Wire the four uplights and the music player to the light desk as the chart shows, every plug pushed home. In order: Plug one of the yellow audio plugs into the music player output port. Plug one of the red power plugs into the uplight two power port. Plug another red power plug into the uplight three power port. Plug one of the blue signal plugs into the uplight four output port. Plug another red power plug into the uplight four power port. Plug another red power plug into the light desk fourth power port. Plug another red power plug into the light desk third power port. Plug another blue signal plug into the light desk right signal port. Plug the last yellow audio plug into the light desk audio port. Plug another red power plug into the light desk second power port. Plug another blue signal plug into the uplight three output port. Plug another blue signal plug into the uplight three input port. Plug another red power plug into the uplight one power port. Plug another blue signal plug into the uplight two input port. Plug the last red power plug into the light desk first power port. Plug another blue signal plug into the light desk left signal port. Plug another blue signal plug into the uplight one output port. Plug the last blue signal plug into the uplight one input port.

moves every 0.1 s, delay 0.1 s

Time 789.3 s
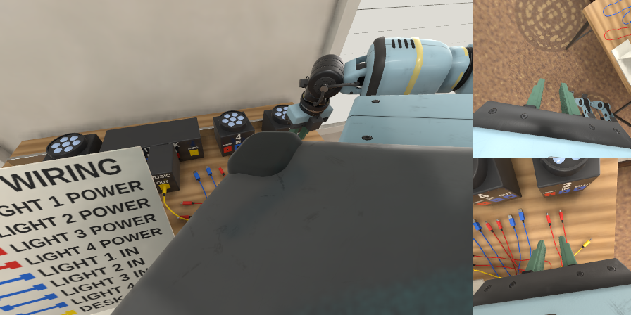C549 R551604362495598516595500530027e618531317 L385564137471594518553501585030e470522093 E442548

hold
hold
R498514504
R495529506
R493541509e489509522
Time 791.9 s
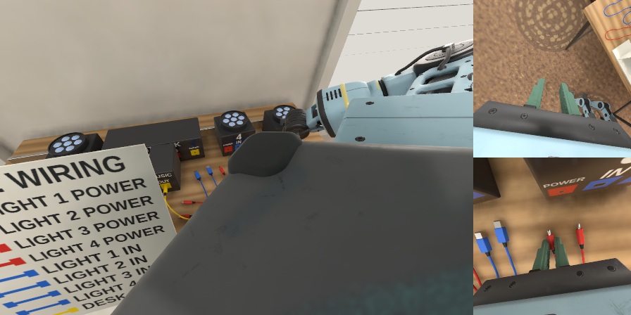C548 R546643371494598516595501531011e604542339 L385564137471594518554500584030e470522094 E442548

hold
hold
hold
hold
hold
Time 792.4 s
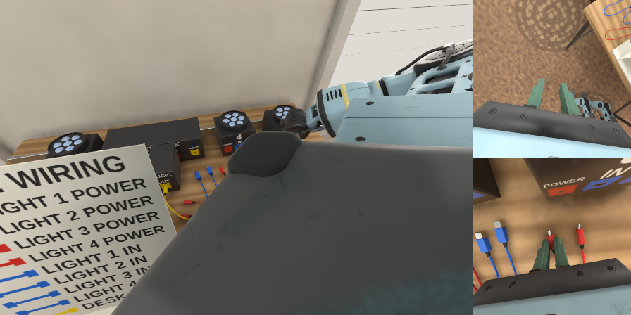C548 R546643371493598516595501531010e604542339 L385564137471594518554500584030e470522093 E442548

hold
R502491500
R497478498500501499500
R484468494500502500500
R475465490499504500500
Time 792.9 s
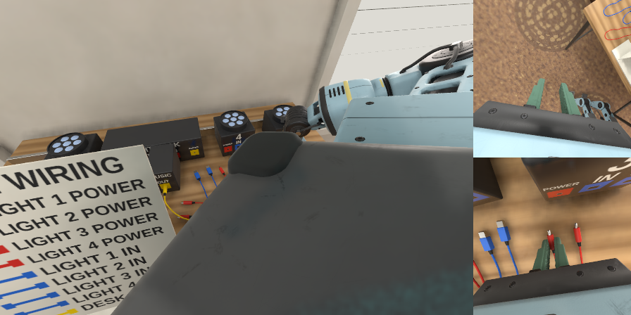C548 R544637370494598517595500530010e605540337 L385564137471594518554500584030e470522093 E442548

R468465489499504500500
R464467488499505499500
R462472486499505499500
R460476484499503500500
R457483481499501500500
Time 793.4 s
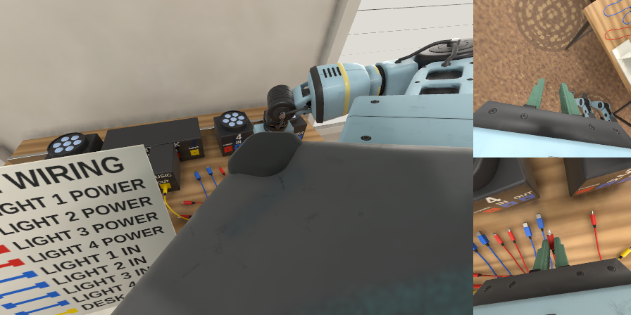C548 R528621364496599515597500523010e600542342 L385564137471594518553500584030e470522093 E442548

R456491479499499500500
R455498477500498500500
R455502477500497500500
R455504476500496500500
R456504476500496501500e451512517
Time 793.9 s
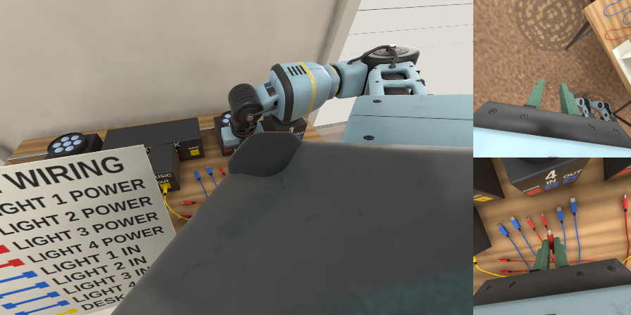C548 R503617352497599514597500525010e575550357 L385564137471594518553500584030e470522093 E442548

R456504476501496501500e447509514
R455502477501497501500
R457502475499498500500
R457501474498500500500
R458500472497503500500
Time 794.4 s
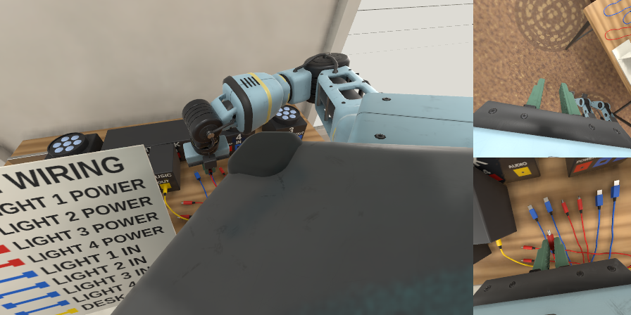C548 R479619339496599514595500530010e547556362 L385564137471594518553500584030e470522093 E442548

R459498471495507499500
R460496470494511499500e450504493
R461495468493513499500e452502490
R462498467494511500500
R463503467497509500500
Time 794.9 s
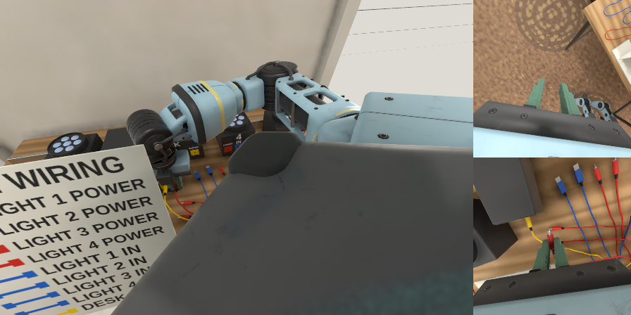C548 R456617324500600504599500513010e520559358 L385564137471594518553500584030e470522093 E442548

R466512468503505501500
R467517469507501502500
R466518472509496502500
R463515475508491501500
R460508481505488501500
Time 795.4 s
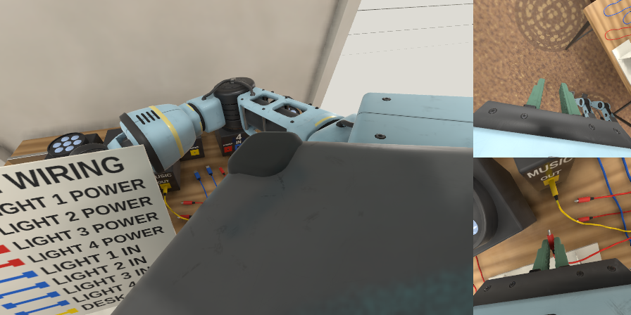C548 R437625308499599513599500511010e496564344 L385564137471594518553500585030e470522093 E442548

R458503486503486501500
R462500490501487501500
R470499492500490501500
R483499496500494501500
R494499499
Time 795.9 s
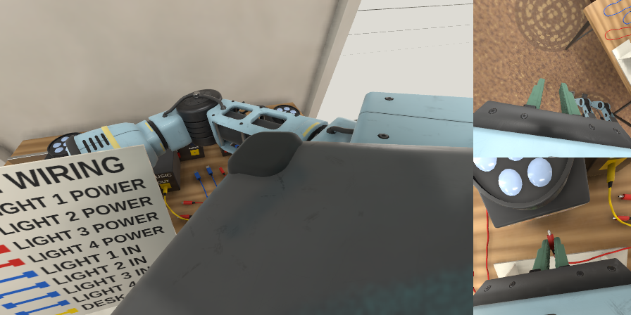C548 R418626302494598516595500532010e484563334 L385564137471594518553500584030e470522093 E442548

hold
hold
hold
R488509499
R476517498
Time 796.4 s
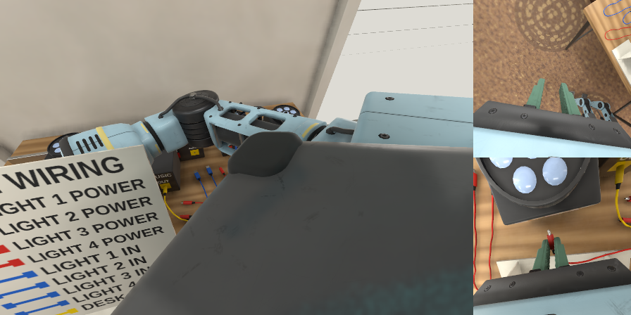C548 R417626302494598516594501533010e484563334 L385564137471594518554500584030e470522093 E442548

R477522501
R483522506499500500500
R491515508
R496505506
R498501505
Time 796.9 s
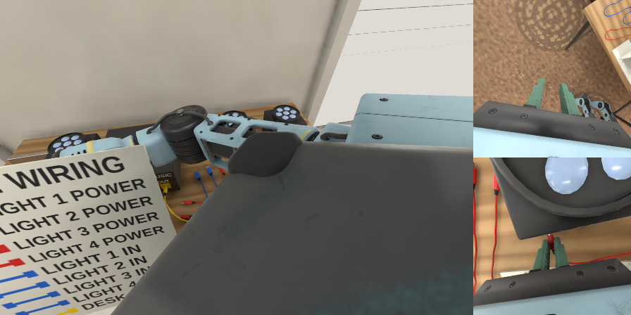C548 R408635304494599516594501533010e479567326 L385564137471594518554500584030e470522093 E442548

R498500506
R499500504
hold
hold
R499500504
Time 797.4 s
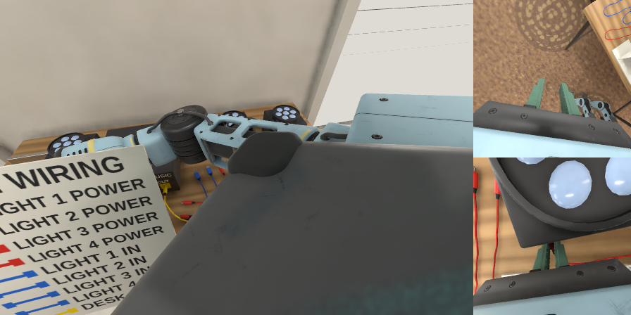C548 R407635306494599515594501533010e479567326 L385564137471594518554500584030e470522093 E442548

R498500507
R497500509
R496501510
hold
hold
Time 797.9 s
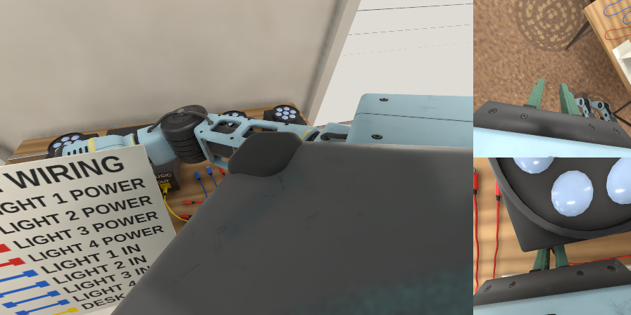C548 R406635307494599515594500533010e479567326 L385564137471594518554500584030e470522093 E442548

hold
hold
R499501501
R500500499
R501500498
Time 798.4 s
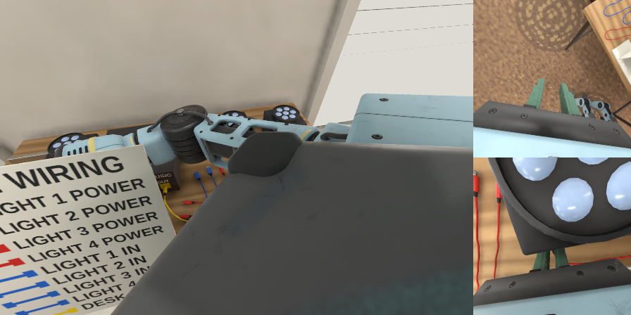C548 R406635307494599516594501533010e479567326 L385564137471594518554500584030e470522093 E442548

hold
hold
R500500499500500500515
R500500500500500500512
hold
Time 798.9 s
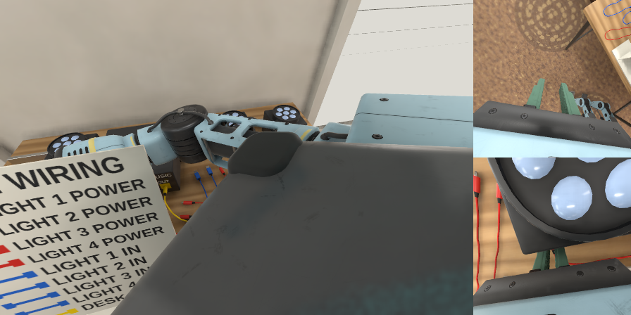C548 R406635307493598516594501533017e479567326 L385564137471594518554500584030e470522093 E442548

R501498500
R504487498
R511476497499501499500
R526474499498504499500
R541480503497507498500
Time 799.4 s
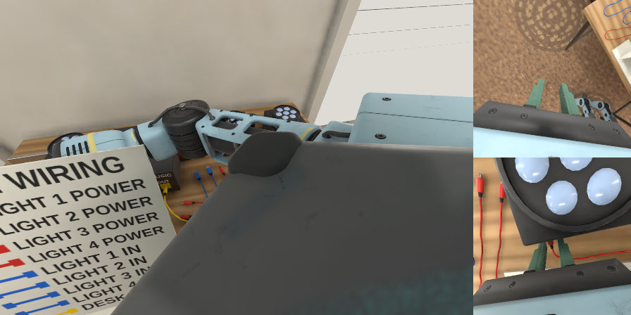C548 R410628306494599515595501532022e482563332 L385564137471594518554500584030e470522093 E442548

R550488508497510498500
R552493512498513499500
R550492517497515499500
R547487523495517499500
R541482529494517499500
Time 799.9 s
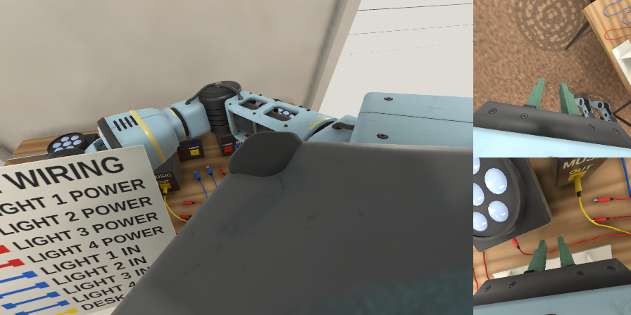C548 R436622311499599510599500510022e502562349 L385564137471594518554500584030e470522093 E442548

R537478533493517499500
R535477534494518500500
R535478535496518500505
R536480535498518499500e546486515
R537481535499519499500e547485512
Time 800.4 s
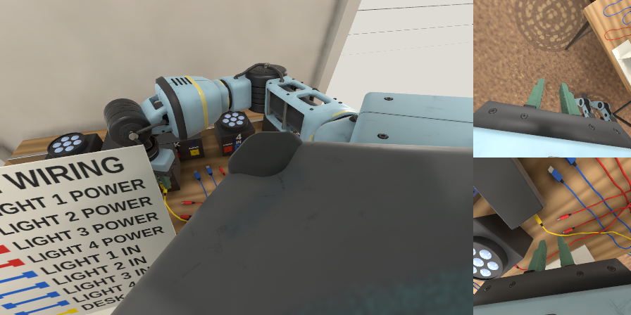C548 R456610329500600500597500478027e528556360 L385564137471594518554500584030e470522093 E442548

R537482534500519500500
R538482534500518500500
R538482534500518499500
R536482533500518499500
R530485527500515500500
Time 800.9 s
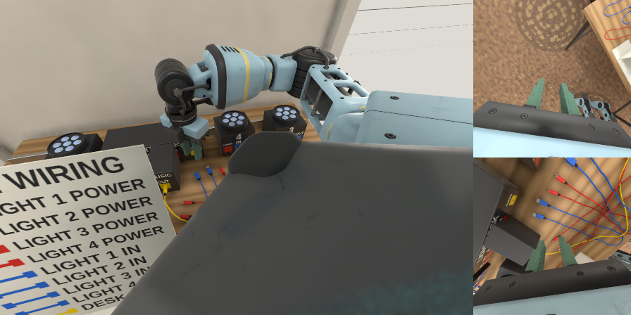C548 R477600347500600500584500445027e553550362 L385564137471594518554500584030e470522093 E442548

R522490520500511500500
R512494511500506499500
R504498504500502499500
hold
hold
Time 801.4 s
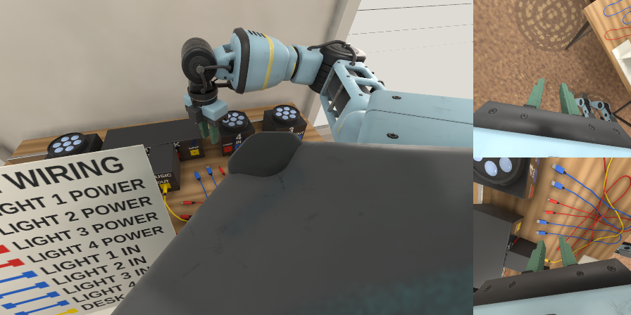C548 R485596354500600500575500434027e560549362 L385564137471594518554500584030e470522093 E442548

hold
R505510501503491498500
R510520503505482496500
R514528505508474496500
R516531507509470496500
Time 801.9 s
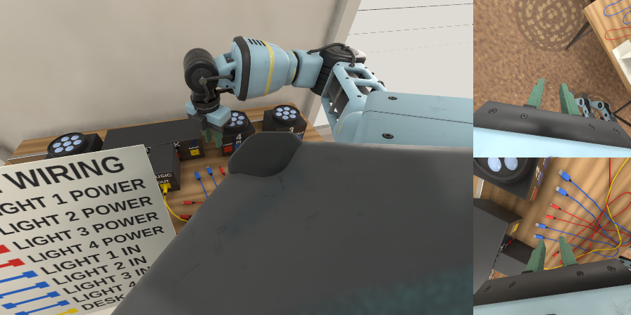C548 R488604355504600507589500454027e561551361 L385564137471594518554500584030e470522093 E442548

R517533506510468496500
R517534506511467498500
R518534506511467499500
R517532506511469500500
R514527505509474501500
